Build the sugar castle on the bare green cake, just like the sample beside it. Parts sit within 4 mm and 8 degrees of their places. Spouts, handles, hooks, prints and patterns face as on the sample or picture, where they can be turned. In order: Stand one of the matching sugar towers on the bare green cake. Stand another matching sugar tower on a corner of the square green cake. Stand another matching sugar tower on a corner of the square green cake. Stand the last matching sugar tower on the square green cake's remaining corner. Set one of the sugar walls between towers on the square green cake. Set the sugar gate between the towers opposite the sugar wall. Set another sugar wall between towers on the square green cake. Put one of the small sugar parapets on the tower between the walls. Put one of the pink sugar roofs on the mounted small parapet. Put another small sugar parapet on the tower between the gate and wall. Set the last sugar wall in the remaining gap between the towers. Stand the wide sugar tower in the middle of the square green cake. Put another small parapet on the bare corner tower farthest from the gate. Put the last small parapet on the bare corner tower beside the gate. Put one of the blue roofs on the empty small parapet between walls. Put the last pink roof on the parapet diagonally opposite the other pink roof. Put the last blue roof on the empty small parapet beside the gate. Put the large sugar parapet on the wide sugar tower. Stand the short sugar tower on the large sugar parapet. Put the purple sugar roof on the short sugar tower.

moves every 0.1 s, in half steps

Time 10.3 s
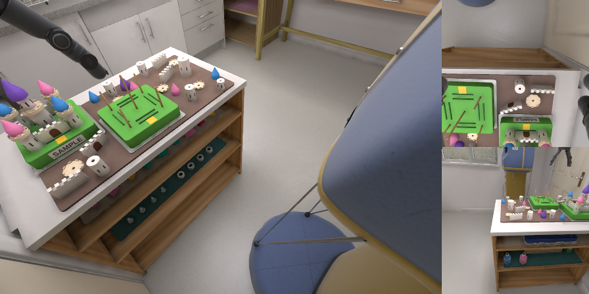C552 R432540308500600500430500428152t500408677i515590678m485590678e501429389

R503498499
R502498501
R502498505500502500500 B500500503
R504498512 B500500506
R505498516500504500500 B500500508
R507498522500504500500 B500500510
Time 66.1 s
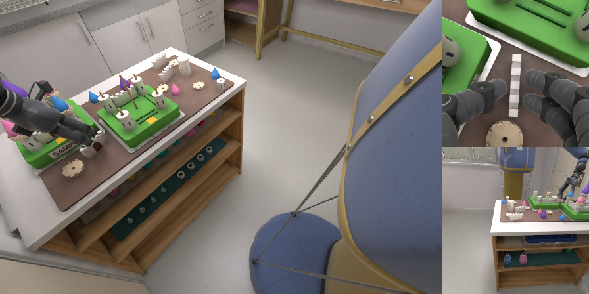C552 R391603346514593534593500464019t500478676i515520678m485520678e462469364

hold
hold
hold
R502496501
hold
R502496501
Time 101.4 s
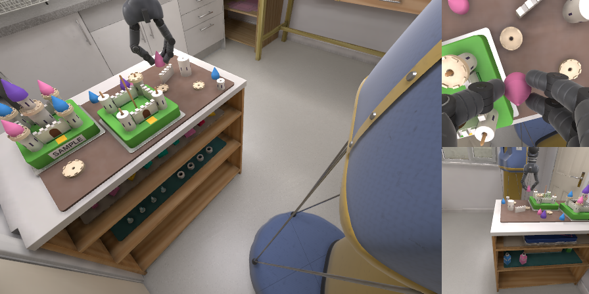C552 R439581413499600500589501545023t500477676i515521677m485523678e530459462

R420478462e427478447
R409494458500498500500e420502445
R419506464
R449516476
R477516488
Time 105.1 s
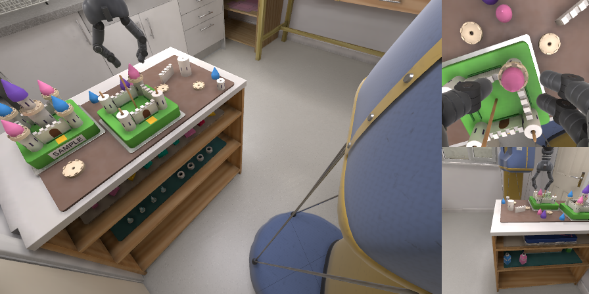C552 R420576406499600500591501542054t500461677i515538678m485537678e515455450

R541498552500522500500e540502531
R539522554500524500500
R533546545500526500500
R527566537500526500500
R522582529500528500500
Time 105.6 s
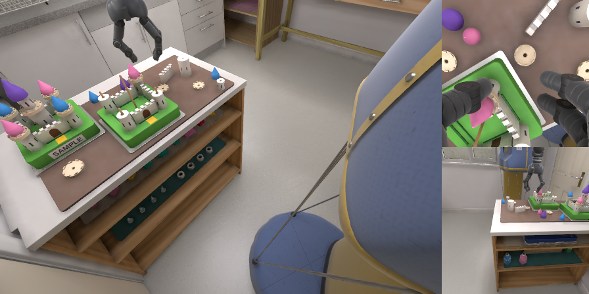C552 R429583419499600499598501521054t500461677i515538678m485537678e524461459

R518592521502530501500
R514594513502532501500
R508594507500530500500e489564502
R504578501500522500500
R503554499
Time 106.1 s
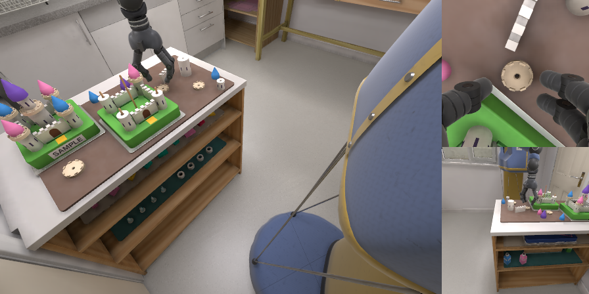C552 R431608423500600499600500496054t500461677i515538678m485537678e523476461

R501528498501504503500
hold
R503498497
hold
hold
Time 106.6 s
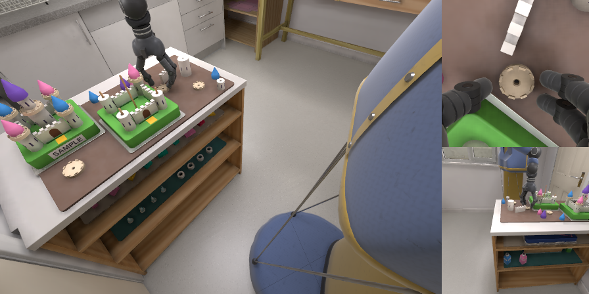C552 R432612423499600500600501494054t500461677i515538678m485537678e524479461

R501504498
R501510498
R501516496
R501516496
R501514498
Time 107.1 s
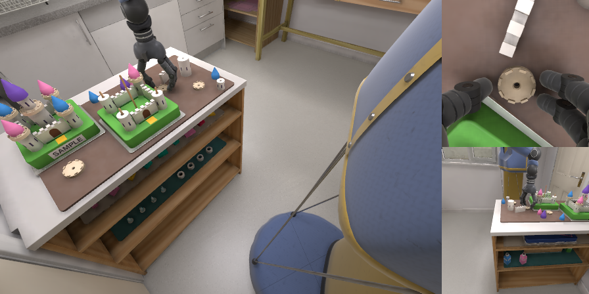C552 R432615423499600500600501494054t500461677i515538678m485537678e523481461

R501510498
hold
R501500496
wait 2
Rt500504500i500496500m500496500
Rt500505500i500495500m500495500
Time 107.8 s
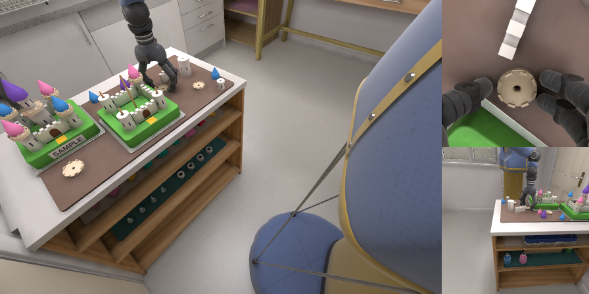C552 R431617423499600500600501494052t500462677i515537678m485537678e523482461

Rt500505500
Rt500505500i500495500m500495500
Rt500505500i500496500m500495500
Rt500505500i500496500m500495500
Rt500502500i500499500m500499500
Rt500505498i500497499m500496499
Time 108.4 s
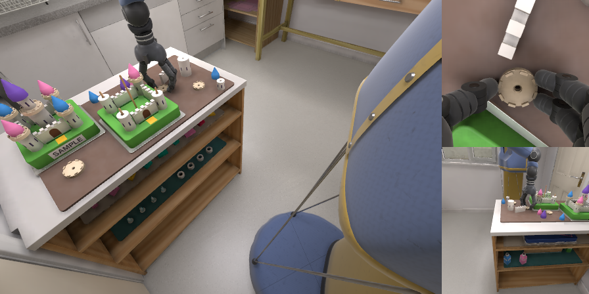C552 R432617423499600500600501494041t500468677i515531678m485533679e523482461

Rt500509497i500494498m500493498
Rt500510497i500492498m500491498
R501496498t500510497i500492498m500491498
R501484498
R501466496
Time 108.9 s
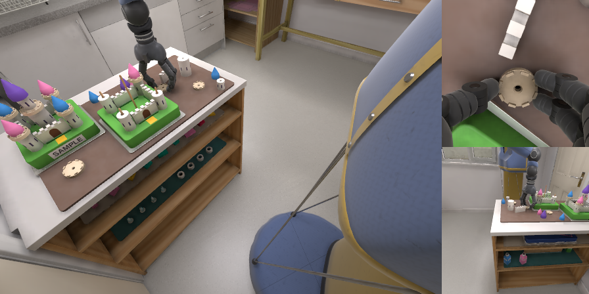C552 R431615423499600500600501494039t500470676i515531678m485532678e523482461

R502436494500504500500
R503412491500510500500e508456501
R505398480501516498500e507446498
R507400467501520498500
R511410455501522498500
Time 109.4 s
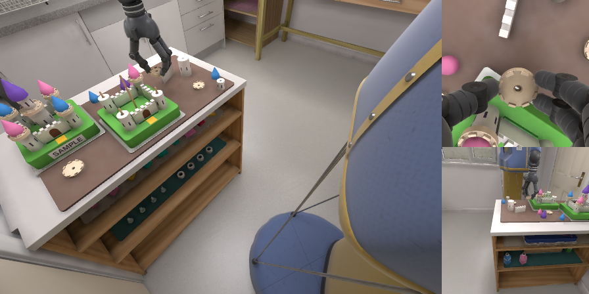C552 R433593419499600500598501481039t500470676i515531678m485532678e526470462

R513424445500520500500e498450489
R515438431500520500500e489442482
R519450422499520497500e484456480
R523466410499520497500
R525478403499520497500
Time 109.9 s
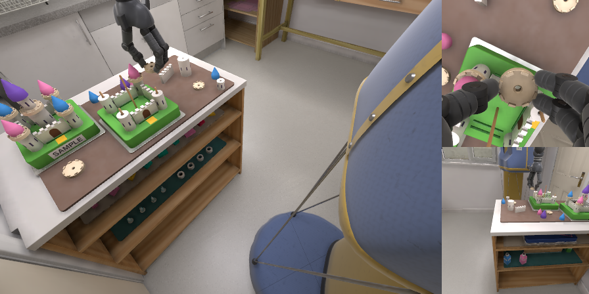C552 R438580400499600500593501464039t500470676i515531678m485532678e524458458

R526492399500520500500e469498479
R524502407500518500500e464476469
R517512432500512500500e469480472
R509516461e480498485
R505512485
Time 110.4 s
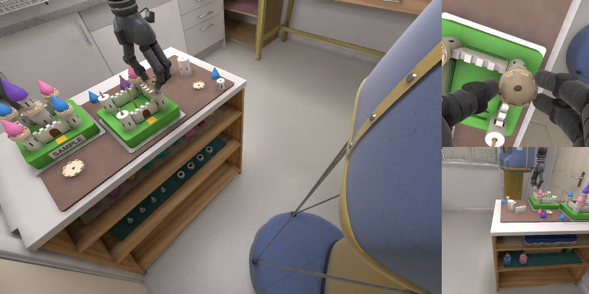C552 R443583382499600501589501454039t500470676i515531678m485532678e516455451

R501502496498500499500
hold
hold
hold
hold
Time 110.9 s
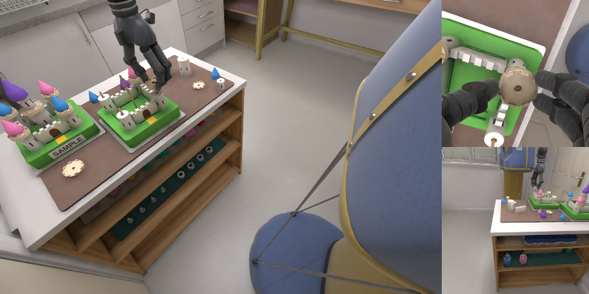C552 R442583382499600500589501454039t500470676i515531678m485532678e516455451

R499502497501498498500
R497506497
R497510497501498498500
R499514496
R501520496
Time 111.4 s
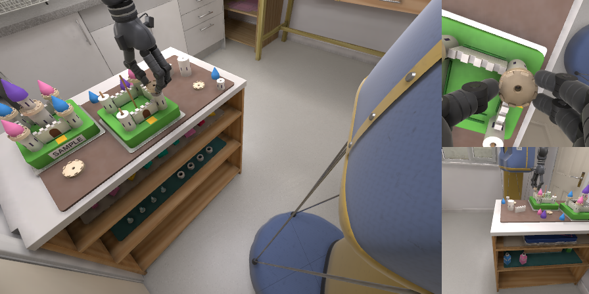C552 R442586382501600500589499455039t500470676i515531678m485532678e514457450

R501522496
R501520496
R501514498
R501508498
hold
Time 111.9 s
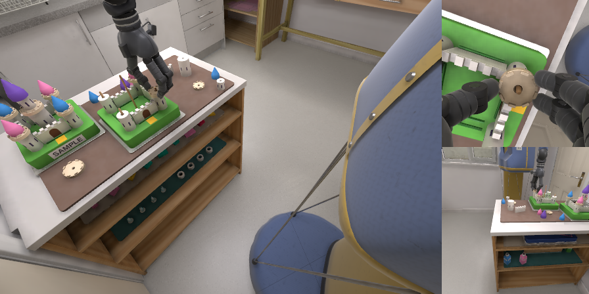C552 R442590382501600500589499455039t500470676i515531678m485532678e513460451

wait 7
R501500496t500504499i500496499m500496499
Rt500501500i500499500m500499500
Rt500499500i500502500m500502500
Rt500498500i500503500m500503500
Rt500496500i500504500m500504500
R501498498t500496500i500504500m500504500
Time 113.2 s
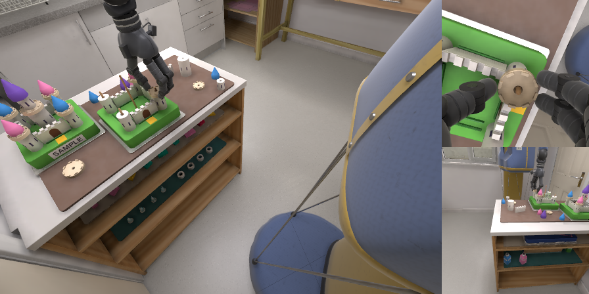C552 R442591382501600500589500455047t500466677i515534678m485536678e513460451

Rt500496500i500502500m500501500
Rt500497500
R501488496
R501474496
R501460504
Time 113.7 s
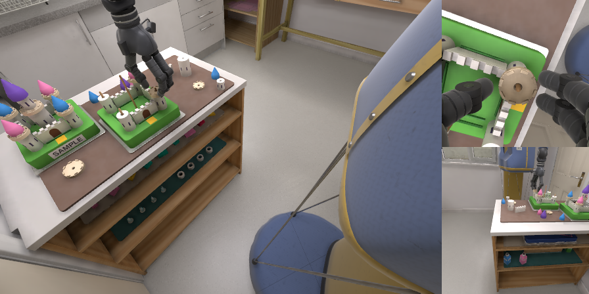C552 R442588382500600500589500455051t500462677i515536678m485537678e514459451

R498454518
R495460545499498497500e527478514
R491480575e533486520
R488492597499498497500
R488498608499496497500
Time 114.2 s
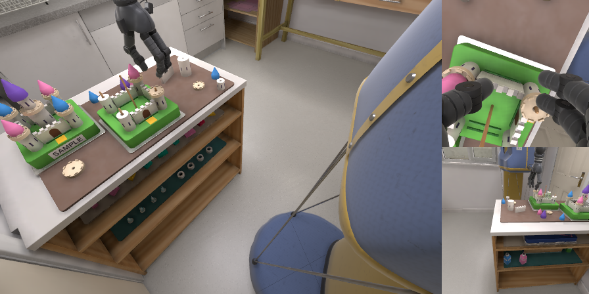C552 R439582400502600499590498456051t500462677i515536678m485537678e521455455

R488500608499496497500
R487504605499496497500
R487510604499496497500e515508512
R487516605499496497500
R489526600501496498500
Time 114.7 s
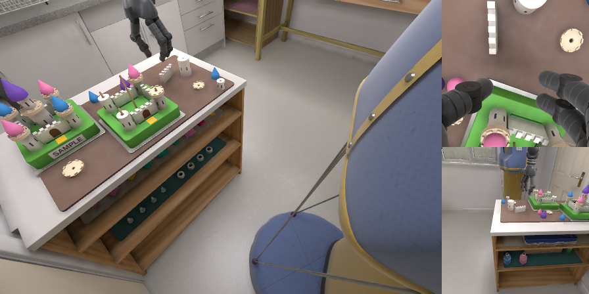C552 R435585429505600497591494460051t500462677i515536678m485537678e528456460

R490542590501496498500
R491556575501496498500
R492568554501498498500
R497570533501498498500
R499554515
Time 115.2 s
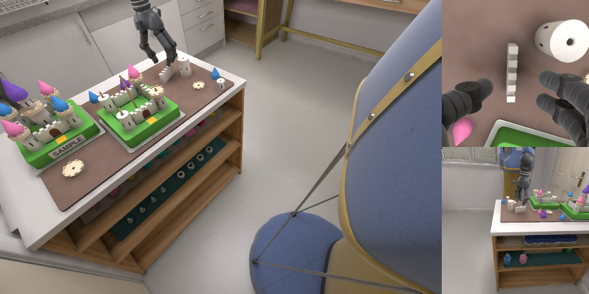C552 R433601445508600496592491462051t500462677i515536678m485537678e525466461

R501530503e487520495
R501510496
hold
hold
hold
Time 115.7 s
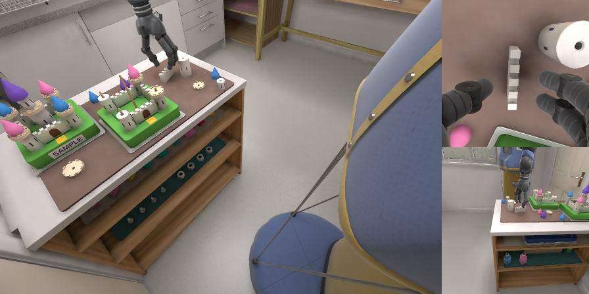C552 R433604445508600496592492462051t500462677i515536678m485537678e524468460

R501498498t500508500i500492500m500491500
Rt500512500i500488500m500488500
Rt500512500i500488500m500488500
Rt500502500i500499500m500498500
Rt500505499i500496499m500496499
Rt500501500i500499500m500499500
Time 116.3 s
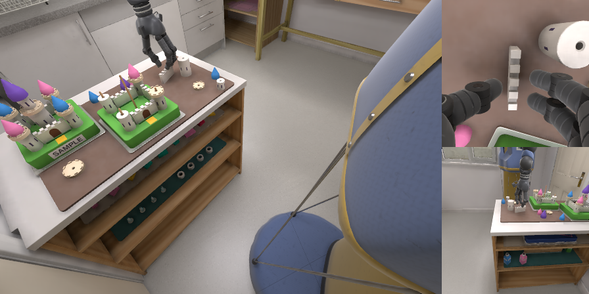C552 R433604445508600496592492462029t500474677i515526678m485525678e524468460

Rt500505499i500496499m500496499
Rt500507498i500495499m500494499
Rt500501500i500501500m500499500
Rt500502500i500498500m500498500
R501502498t500497501i500500501m500501501
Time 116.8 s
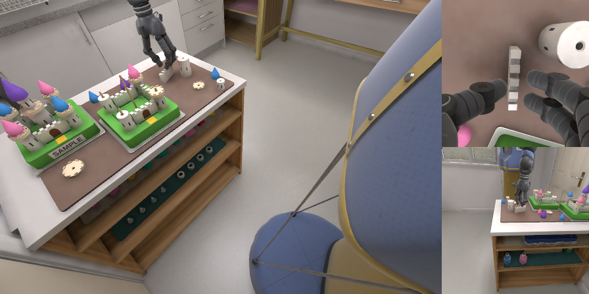C552 R433604445508600496592492462020t500479676i515522677m485521677e524468460

R501512498t500501500i500499500m500499500
R503526499502500501500t500498501i500500501m500501501
R501536498
R501536496
R501526496e492532499
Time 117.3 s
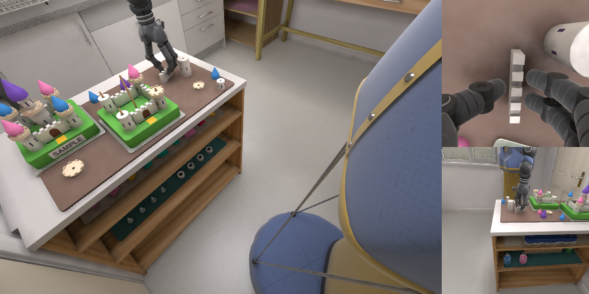C552 R433611445507600497592492462022t500477677i515522678m485522679e523473460

R503514497e496528501
Re499518502
R501498496
hold
hold
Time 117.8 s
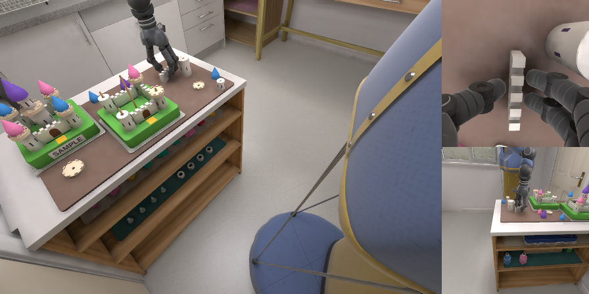C552 R433614445507600497592492462022t500477677i515521678m485522679e523475461

Rt500505500i500494500m500494500
hold
Rt500505500i500494500m500494500
Rt500505500i500494500m500494500
Rt500505500i500494500m500494500
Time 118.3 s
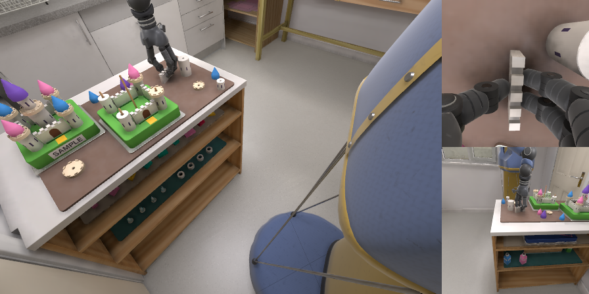C552 R433614445507600497592492462010t500483677i515515679m485515679e523475461

Rt500502499i500498499m500497499
Rt500506497i500496497m500495497
Rt500509495i500493496m500493496
R501488498t500510496m500493497
R501472498t500510496
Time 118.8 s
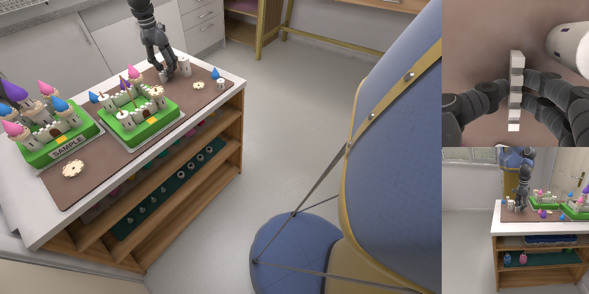C552 R433613445507600497592492462008t500484676i515514678m485514678e523475461

R499444496500496500500m500493497
R501416492500490500500
R498394489500482500500
R494388481500474500500
R490388467501466498500e489432477
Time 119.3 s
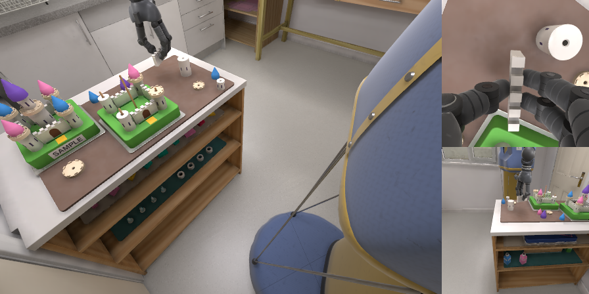C552 R432590442507600498597493477008t500484676i515514678m485514678e527463461

R486392455501464498500e481426468
R480400440501464498500
R476412428501462498500
R474430415499462497500
R469444405498464499500
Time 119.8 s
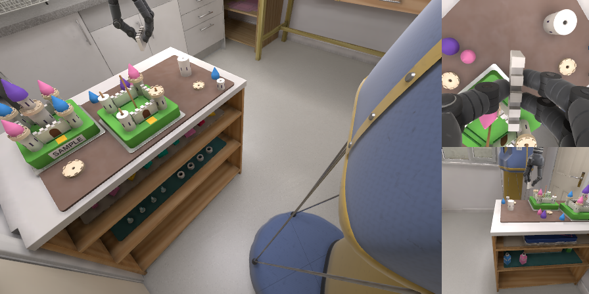C552 R427568425508600501599492511008t500484676i515514678m485514678e521445452

R466462397500464500500
R466476391500462500500e442476442
R465488388501462498500
R465492388500464500500
R465498388500464500500
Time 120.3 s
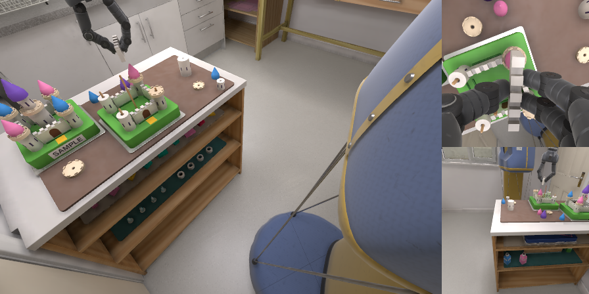C552 R418564397507600504590491543008t500484676i515514678m485514678e507439437

R466504391500464500500
R467518393497464501500
R469536400497464501500e441518439
R474560417500466500500
R480578440500472500500
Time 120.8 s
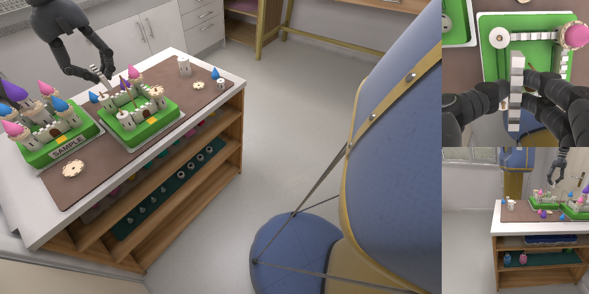C552 R410574372506600506572491569008t500484676i515514678m485514678e492441420

R490580463499482502500
R497562484499492502500
R501534496
R503512499
hold
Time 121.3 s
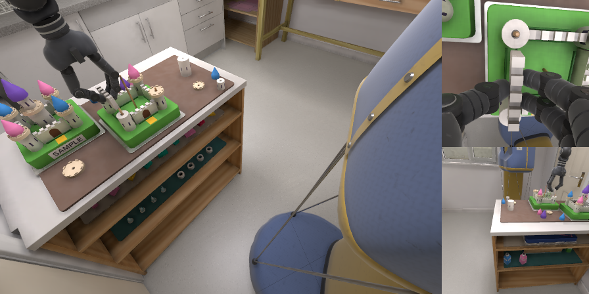C552 R409585369506600506568492573008t500484676i515514678m485514678e487450417

hold
hold
R501502498499500502500
R503506499499500504500
R503510497
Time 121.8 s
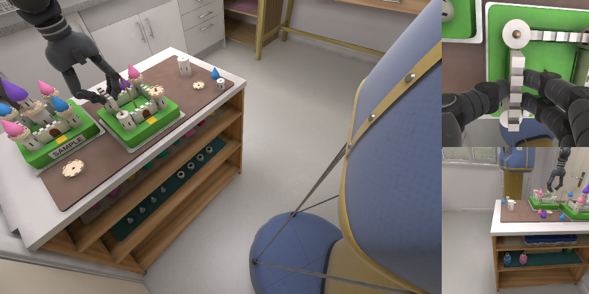C552 R409587369504600506568493573008t500484676i515514678m485514678e487451419

R503512497499500502500
R501516496
R501522498
R501534498
R501544498
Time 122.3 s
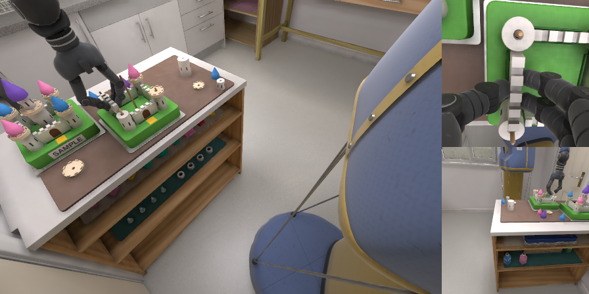C552 R409594369504600505568494573008t500484676i515514678m485514678e486455419

R501544496
R501538498
R501526498
R501516496
R501504496
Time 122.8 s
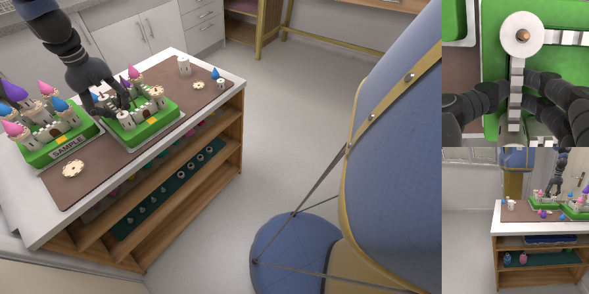C552 R409602369504600505568494573008t500484676i515514678m485514678e485461419

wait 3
Rt500505498i500496499m500496499
Rt500499500i500499500m500499500
Rt500498500i500502500m500502500
Rt500498500i500503500m500503500
Rt500498500
hold
R501488498i500502500m500502500
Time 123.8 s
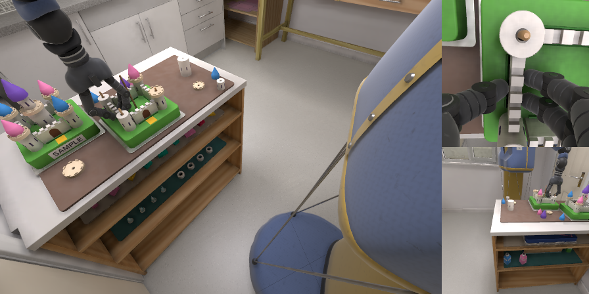C552 R409602369504600505568494573014t500480676i515517678m485517678e485461419

R501472496
R501446496e509466499
R501418496e513450498
R503396499e521438501
R505388504e526436505
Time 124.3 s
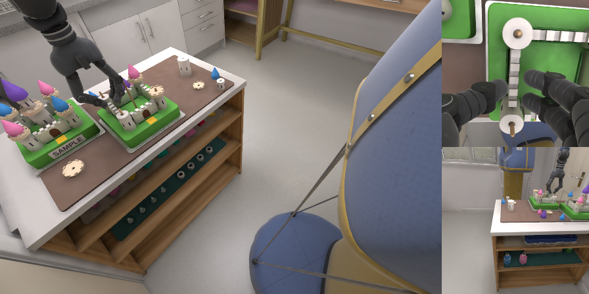C552 R409586369503600505568494573016t500480676i515519678m485519678e488450419

R514396522e535442516
R527416545498502499500e547452535
R539446571498504499500
R550474589498506499500
R554492595498506499500
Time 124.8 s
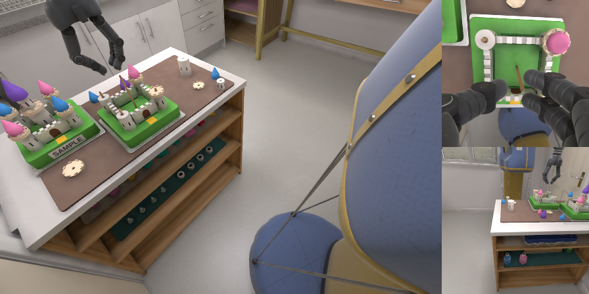C552 R417568384503600504570495571016t500480676i515519678m485519678e502439431

R555498597497504501500
R556498595497504501500e572500567
R556498595500504500500
R556496595500506500500
R556498595500506500500
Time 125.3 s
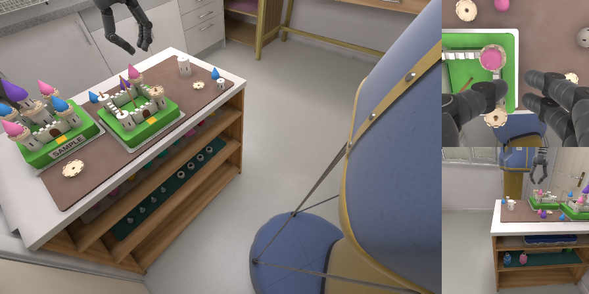C552 R431568410502600502573497568016t500480676i515519678m485519678e521438449

R555500597499504502500e575508553
R555506597499504502500e573514551
R554516595499504502500e573546559
R553528592500506500500e567556557
R550546587500506500500
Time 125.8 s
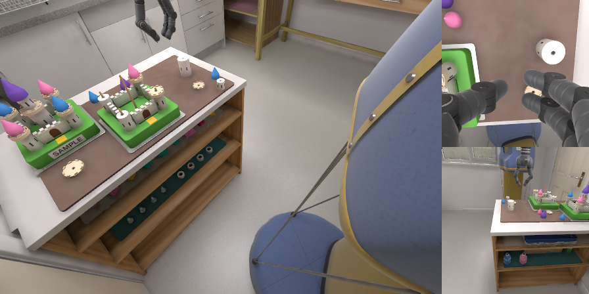C552 R444572436500600501576499565016t500480676i515519678m485519678e542445464

R543560576499504502500
R535576559499504502500e536578538
R524584540e519584530
R517582525500502500500
R507560511
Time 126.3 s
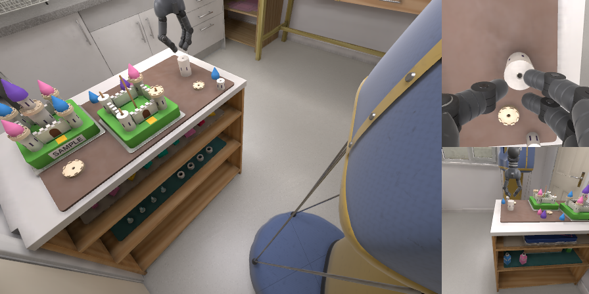C552 R452592451500600499578501563016t500480676i515519678m485519678e550461472

R504534501
R501512496
R501500496
hold
hold
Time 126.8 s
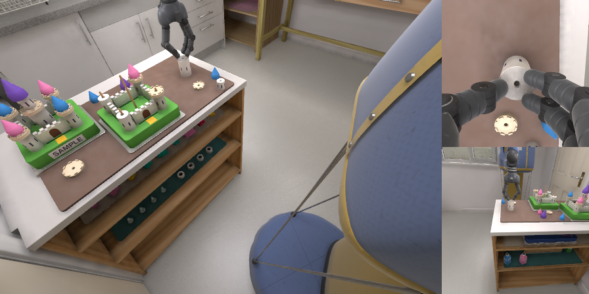C552 R452597451499600500578501563016t500480676i515519678m485519678e550464472

Rt500492500i500508500m500508500
Rt500484500i500516500m500516500
Rt500483500i500517500m500517500
hold
hold
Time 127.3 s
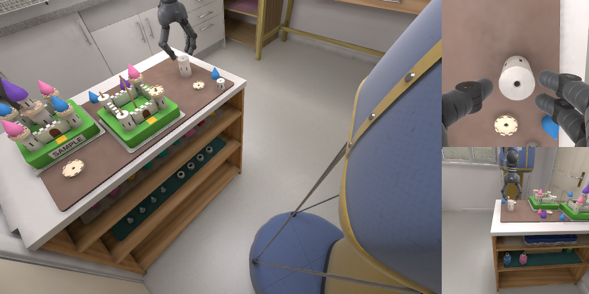C552 R452597451499600500578501563051t500462677i515536678m485536678e550464472

hold
R501500498
R501510498502502501500
R501522498
R501532496
R501534498
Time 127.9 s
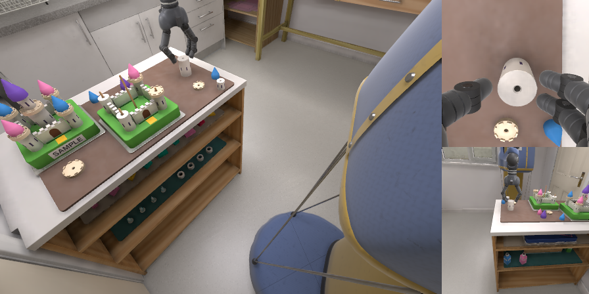C552 R452602451499600500578500562053t500461677i515537678m485537678e548467472

R501524498
R501512498
R501504496
hold
hold
